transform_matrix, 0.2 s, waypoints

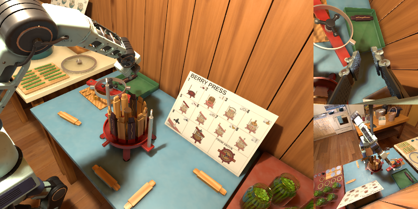R 636 55 245, 52 42 -74, 82 -2 56, 29. Base. Camera 79 -570 787, 58 48 -66, 68 -73 7
matrix: -0.226 0.825 0.518 0.636 0.906 -0.018 0.423 0.055 0.359 0.565 -0.743 0.245; gripper: 0.029
base: 0.000 0.000 0.000

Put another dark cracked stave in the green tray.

matrix: 0.069 0.824 0.562 0.610 0.811 -0.375 0.450 0.013 0.581 0.424 -0.694 0.258
